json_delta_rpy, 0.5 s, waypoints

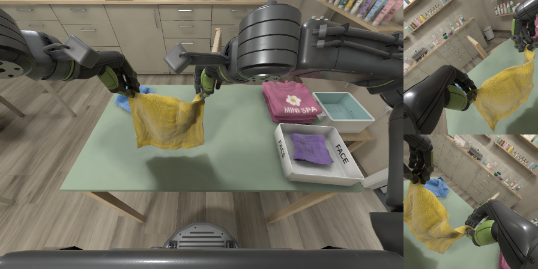R 419 -1 278, 19 16 -97, 94 27 23, 2, tips 14 42 122, 22 58 125, 5 59 126, -12 52 122, -27 54 110. L 417 178 282, 17 -16 -97, -95 22 -21, 0, tips 17 -44 122, 22 -60 126, 4 -57 125, -12 -53 122, -28 -55 109. Base. Head 0 52. Camera 97 1 521, 62 0 -79, 0 -100 0

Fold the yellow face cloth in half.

{"right": {"position": {"x": -1.6, "y": -87.6, "z": 4.3}, "rotation": {"roll": 0.2, "pitch": -1.0, "yaw": -2.8}, "grip": 0.00, "thumb": {"thumb_x": 3.1, "thumb_y": 14.9, "thumb_z": -6.1}, "index": {"index_x": -1.4, "index_y": -12.5, "index_z": -4.8}, "middle": {"middle_x": -0.2, "middle_y": -5.8, "middle_z": -2.5}, "ring": {"ring_x": 0.0, "ring_y": -0.1, "ring_z": 0.0}, "little": {"little_x": 0.1, "little_y": 0.0, "little_z": 0.0}}, "left": {"position": {"x": -0.1, "y": -78.4, "z": 3.7}, "rotation": {"roll": 0.0, "pitch": -1.6, "yaw": -0.5}, "thumb": {"thumb_x": 0.1, "thumb_y": -13.2, "thumb_z": -5.9}, "index": {"index_x": -1.6, "index_y": 12.9, "index_z": -4.8}, "middle": {"middle_x": 0.2, "middle_y": 5.1, "middle_z": -2.4}, "ring": {"ring_x": 0.0, "ring_y": 0.1, "ring_z": 0.0}, "little": {"little_x": 0.1, "little_y": -0.4, "little_z": 0.0}}}
